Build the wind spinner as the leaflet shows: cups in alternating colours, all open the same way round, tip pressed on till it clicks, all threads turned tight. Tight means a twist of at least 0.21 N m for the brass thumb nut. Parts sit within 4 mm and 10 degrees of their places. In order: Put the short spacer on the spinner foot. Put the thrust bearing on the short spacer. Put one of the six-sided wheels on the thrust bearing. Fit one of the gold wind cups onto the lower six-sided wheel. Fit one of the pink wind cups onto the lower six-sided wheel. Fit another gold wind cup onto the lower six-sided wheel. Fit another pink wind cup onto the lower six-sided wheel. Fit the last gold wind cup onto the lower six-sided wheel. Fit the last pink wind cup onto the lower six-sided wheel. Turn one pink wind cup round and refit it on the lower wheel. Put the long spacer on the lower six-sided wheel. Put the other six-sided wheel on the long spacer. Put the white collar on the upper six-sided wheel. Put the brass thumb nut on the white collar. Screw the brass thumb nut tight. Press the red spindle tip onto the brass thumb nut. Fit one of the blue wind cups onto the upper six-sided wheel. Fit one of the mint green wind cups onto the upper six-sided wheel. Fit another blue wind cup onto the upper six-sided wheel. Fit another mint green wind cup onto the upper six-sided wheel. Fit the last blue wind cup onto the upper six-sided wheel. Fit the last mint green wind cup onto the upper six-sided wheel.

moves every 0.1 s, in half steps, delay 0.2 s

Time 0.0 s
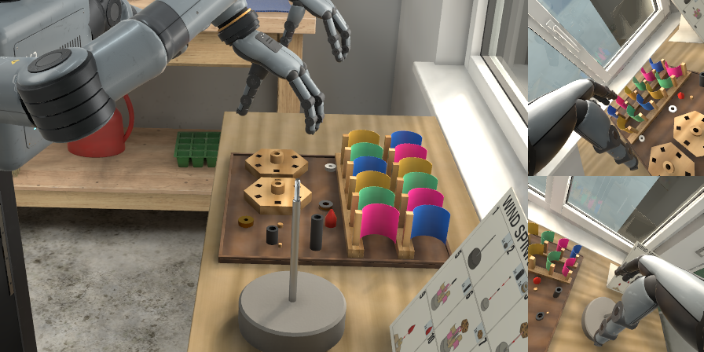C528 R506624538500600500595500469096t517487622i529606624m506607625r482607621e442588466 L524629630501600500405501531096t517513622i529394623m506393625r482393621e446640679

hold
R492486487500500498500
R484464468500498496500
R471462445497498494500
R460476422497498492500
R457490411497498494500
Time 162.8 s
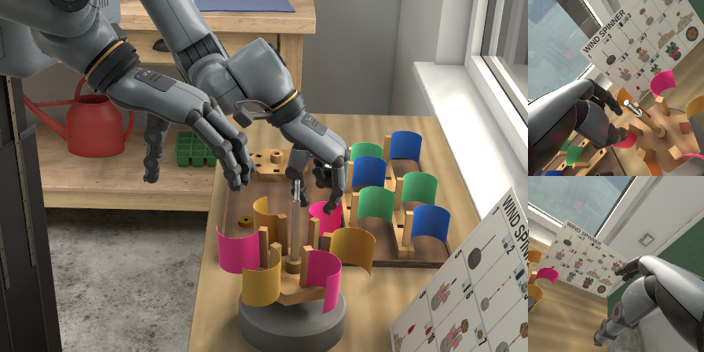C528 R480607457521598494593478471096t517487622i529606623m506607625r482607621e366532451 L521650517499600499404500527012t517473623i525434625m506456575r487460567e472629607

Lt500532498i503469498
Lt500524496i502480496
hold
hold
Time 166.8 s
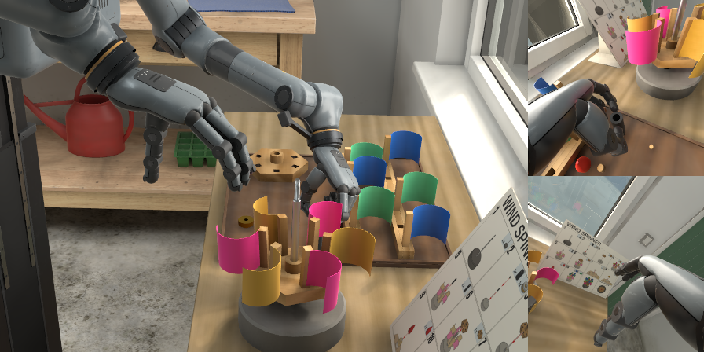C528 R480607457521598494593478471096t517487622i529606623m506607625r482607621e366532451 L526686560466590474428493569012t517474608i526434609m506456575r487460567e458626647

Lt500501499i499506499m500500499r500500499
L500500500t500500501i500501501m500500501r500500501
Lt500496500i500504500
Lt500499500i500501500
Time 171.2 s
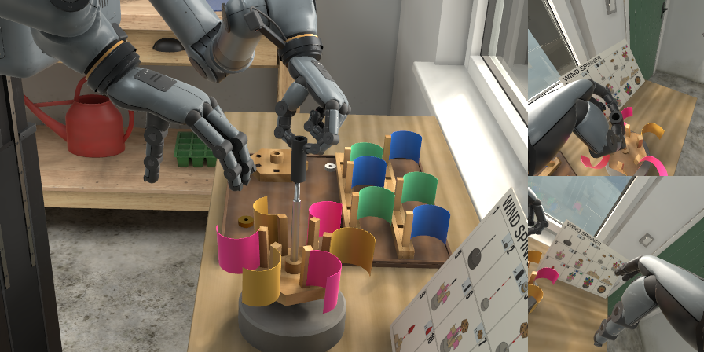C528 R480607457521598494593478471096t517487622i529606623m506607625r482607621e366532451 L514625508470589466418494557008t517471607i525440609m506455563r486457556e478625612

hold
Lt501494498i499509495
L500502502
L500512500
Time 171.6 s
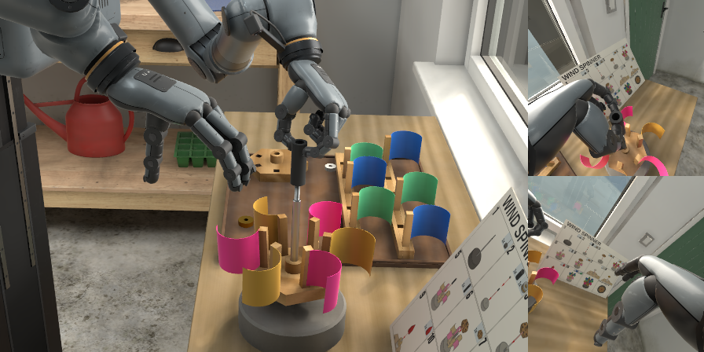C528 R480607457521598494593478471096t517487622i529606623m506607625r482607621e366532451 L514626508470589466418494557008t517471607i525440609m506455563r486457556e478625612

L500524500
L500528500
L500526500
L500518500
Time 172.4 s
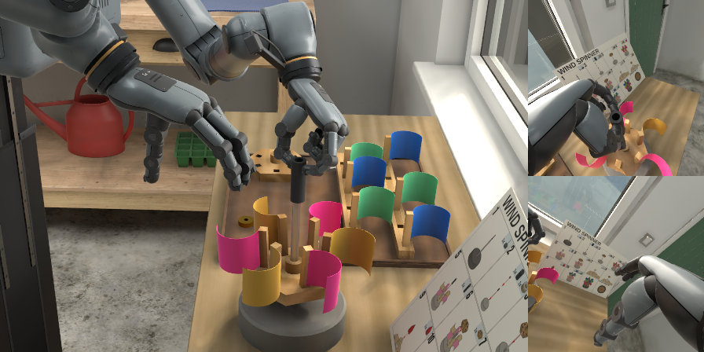C528 R480607457521598494593478471096t517487622i529606623m506607625r482607621e366532451 L514633508470589466418494557008t517471608i525440609m506455563r486457556e475627614

L500502502
hold
hold
L500534500
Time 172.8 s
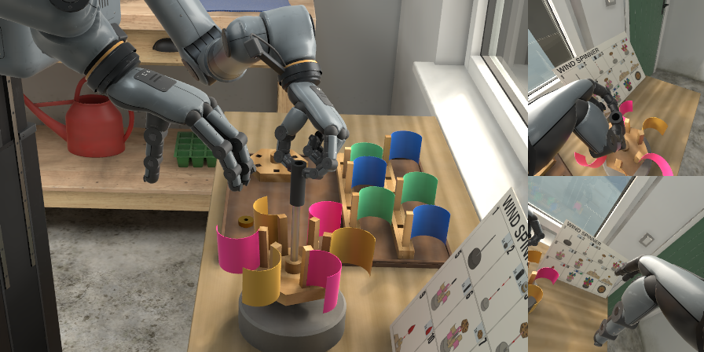C528 R480607457521598494593478471096t517487622i529606623m506607625r482607621e366532451 L514634508470589466418494557008t517471608i525440609m506455563r486457556e475627614

L500568500
L500584500
L500584502500498500500
L500568502
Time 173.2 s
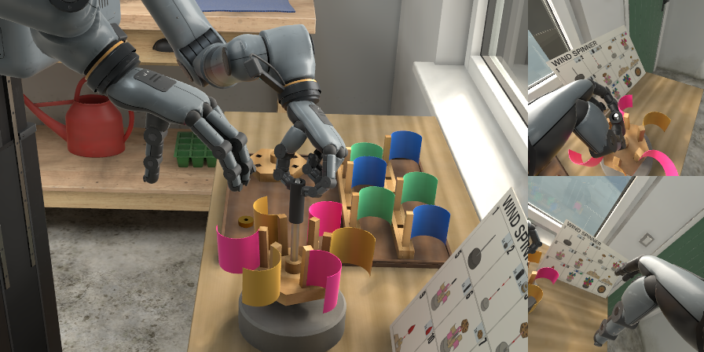C528 R480607457521598494593478471096t517487622i529606623m506607625r482607621e366532451 L514644508470589467418494557008t517471608i525440609m506455563r486457556e472629616

L500548502
L500530502
L500518502t501495498i500506496
Lt500498500i500502499
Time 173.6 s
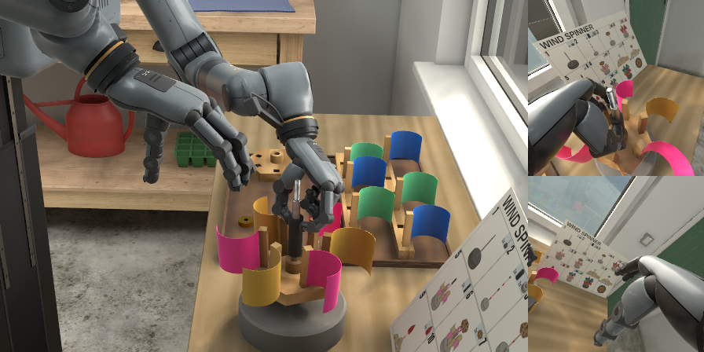C528 R480607457521598494593478471096t517487622i529606623m506607625r482607621e366532451 L514657508470589467418494556008t517471608i525440609m506455563r486457556e468631617

Lt500501500i500499500
L500500500t500502500i500499500
L500500500t500502500i500498500
Lt500503500i500498500
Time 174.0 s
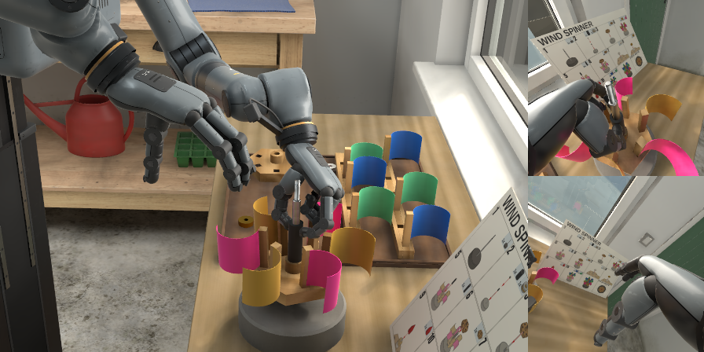C528 R480607457521598494593478471096t517487622i529606623m506607625r482607621e366532451 L514659508470589467417494556009t518472608i525439609m506455563r486457556e467631617

Lt500505500i501493500m500500502r500501502
Lt500506501i501491500m500501506r500501505
Lt500503500m500502507r500501505
Li500497500m500501507r500501506
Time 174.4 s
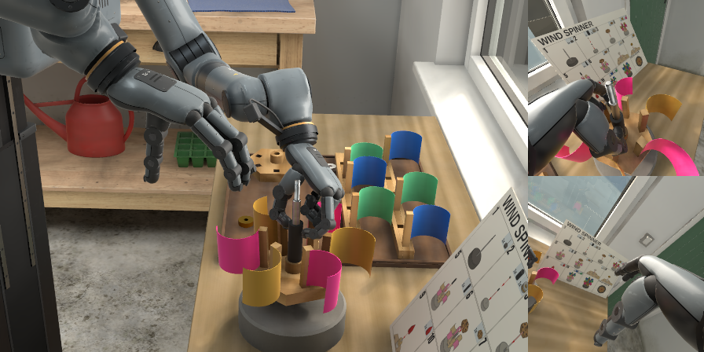C528 R480607457521598494593478471096t517487622i529606623m506607625r482607621e366532451 L514659508470589466417494556016t517477608i526434609m506455565r487458557e467631617

Lm500500505r500501505
Lm500499504r500501504
hold
Lr500500501
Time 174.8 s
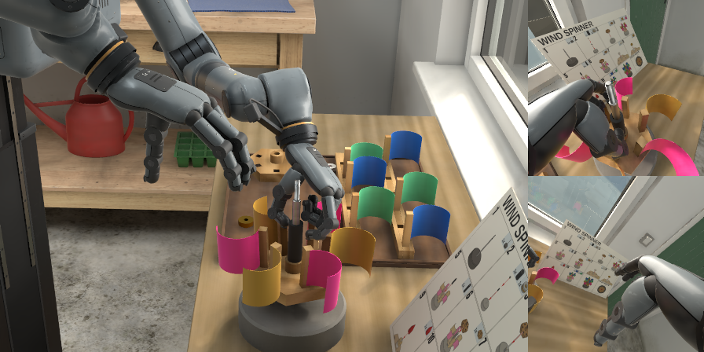C528 R480607457521598494593478471096t517487622i529606623m506607625r482607621e366532451 L514659508470589466417494556020t517479608i526429609m506457573r487460565e467631617

Lr500500501
L500498500
L500490500
L500480500t500502500i500497500
L500468502
L501456506t500502500
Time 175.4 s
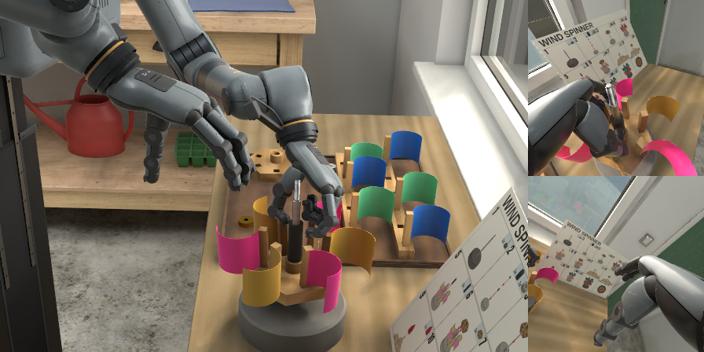C528 R480607457521598494593478471096t517487622i529606623m506607625r482607621e366532451 L514658508471589466417494556021t517479608i526429609m506456575r487460567e467631617

L506450530
L511452559
L514474583500502500500
L518498597
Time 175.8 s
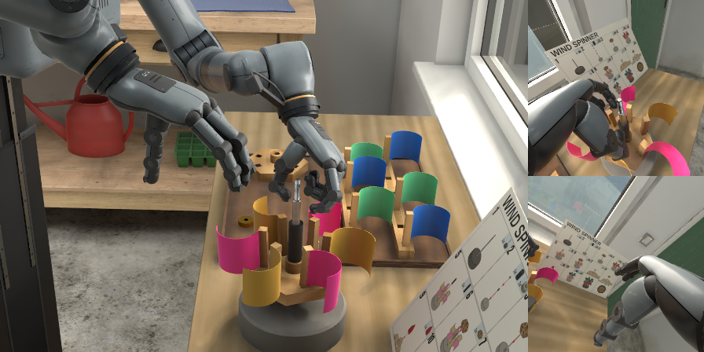C528 R480607456521598494593478471096t517487622i529606623m506607625r482607621e366532451 L515648512471590466417494556024t517481608i526426609m506456575r487460567e469630619

L518516601e478486581
L518524599
L518526597
L518528597
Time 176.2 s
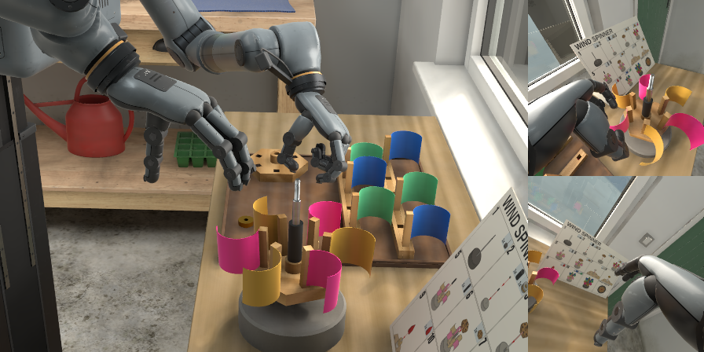C528 R480607457521598494593478471096t517487622i529606623m506607625r482607621e366532451 L519648533471590466418494556024t517481608i526426609m506456575r487460567e465628635

L516530597
L512532599502500500500
L508530600
L506530598
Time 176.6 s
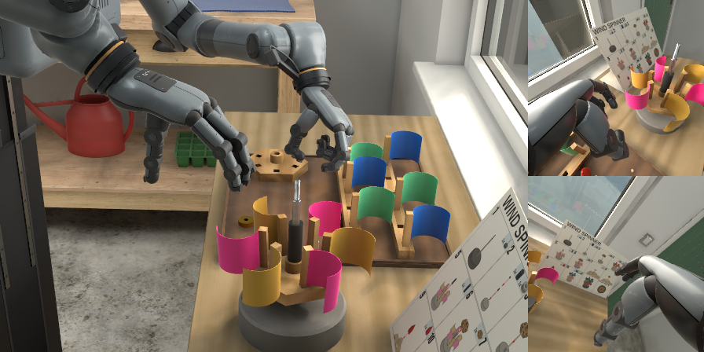C528 R480607457521598494593478471096t517487622i529606623m506607625r482607621e366532451 L522654555471590467418494557024t517481608i526426609m506456575r487460567e457624650

L504530596500502500500
L500530599
L496530599
L494530597
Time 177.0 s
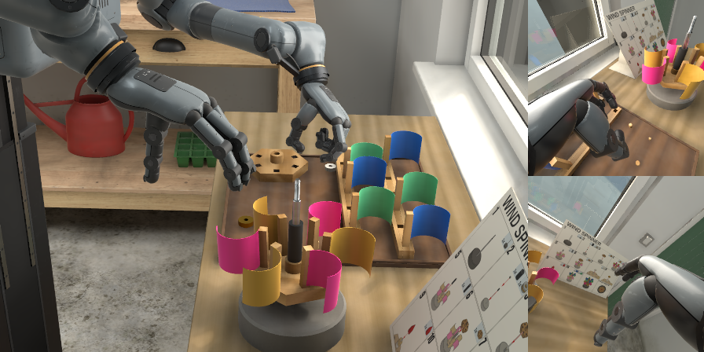C528 R480607457521598494593478471096t517487622i529606623m506607625r482607621e366532451 L523660574471590467418495557024t517481608i526426609m506456575r487460567e449616663

L492530598502500500500e459472527
L488530598
L484530597
L482530597
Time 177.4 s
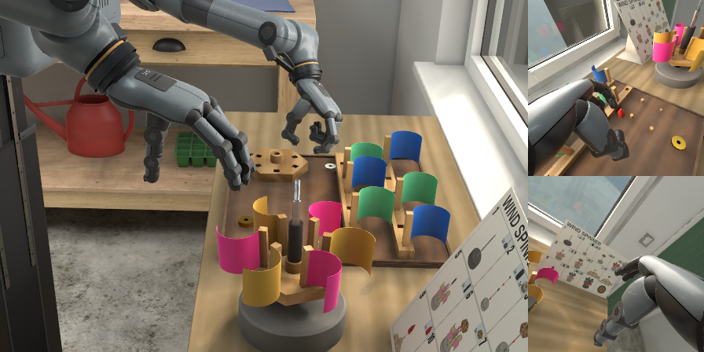C528 R480607457521598494593478471096t517487622i529606623m506607625r482607621e366532451 L522668599471590468418495557024t517481608i526426609m506456575r487460567e440609671

L482530597
L482530597
L484528597502502500500
L483528593
